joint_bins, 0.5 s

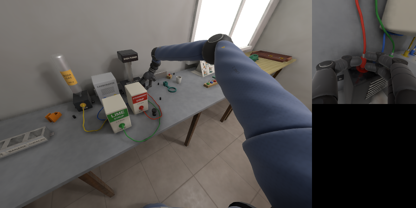R joints 103 12 -121 58 -49 50 29, 977 48 45, -15 49 -86, -49 71 50, 6, tips 0 -17 158, 15 11 161, -15 13 159. Torso joints 562. Base. Head -5 40. Camera 141 -11 567, 76 -6 -65, -8 -100 0

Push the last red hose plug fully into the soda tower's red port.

128 128 128 129 128 128 128 40 128 111 135 128 149 133 128 145 133 128 128 128 128 128 128
